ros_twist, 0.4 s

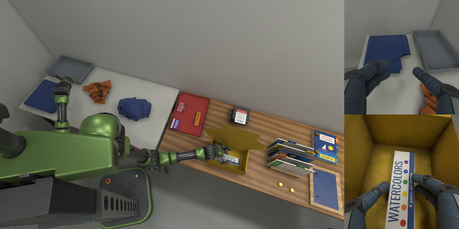R 51 -840 34, -33 -56 -76, -93 35 14, 44, tips 0 -32 146, 12 26 146, -12 32 147. L 721 219 237, 53 63 -58, 77 -64 0, 40, tips 0 29 145, 12 -28 147, -12 -28 147. Base. Camera -215 -432 1228, 48 -8 -87, -17 -98 -1

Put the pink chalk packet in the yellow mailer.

right_twist: {linear: {x: 0.000, y: 0.000, z: 0.000}, angular: {x: 0.00, y: 0.00, z: 0.00}}
right_gripper: {position: 0.056}
right_thumb: {thumb_x: 0.000, thumb_y: -0.007, thumb_z: 0.000}
right_index: {index_x: 0.000, index_y: 0.019, index_z: 0.002}
right_middle: {middle_x: 0.000, middle_y: 0.004, middle_z: 0.000}
left_twist: {linear: {x: 0.000, y: 0.000, z: 0.000}, angular: {x: 0.00, y: 0.00, z: 0.00}}
left_gripper: {position: 0.040}
left_thumb: {thumb_x: 0.000, thumb_y: 0.000, thumb_z: 0.000}
left_index: {index_x: 0.000, index_y: 0.000, index_z: 0.000}
left_middle: {middle_x: 0.000, middle_y: 0.000, middle_z: 0.000}
cmd_vel: {linear: {x: 0.000, y: 0.000}, angular: {z: 0.000}}
